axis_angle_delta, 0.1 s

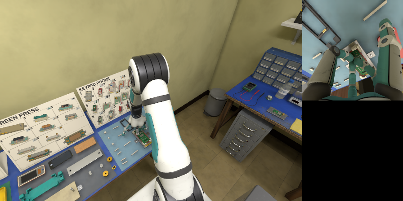R 523 -140 36, 0 -1 -100, -100 -4 0, 5, tips 0 -10 133, 96 -31 142, 7 8 133, -7 8 133, -94 -30 143. Base. Camera 9 136 850, 58 -43 -69, -60 -80 0

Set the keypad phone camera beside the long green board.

position: 0.1 0.0 -0.7; rotation: -0.53 -0.05 0.84 0.3; gripper: 0.0; thumb: 0.0 0.4 -0.3; index: 0.0 0.0 0.0; middle: -0.3 -0.2 -0.3; ring: 0.3 -0.3 -0.3; little: 0.0 0.0 0.0
base: 0.0 0.0 0.0
